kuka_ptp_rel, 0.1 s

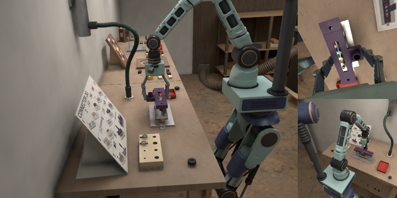R joints 1 23 -3 114 2 43 -95, 466 -27 975, 0 0 -100, 100 0 0, 99. Torso joints 398. Base. Camera 515 1208 1503, -1 -92 -40, -100 3 -5

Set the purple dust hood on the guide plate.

PTP_REL {A1 -0.06, A2 0.12, A3 0.02, A4 0.11, A5 0.00, A6 -0.23, A7 0.08}
GRIP(89.4)
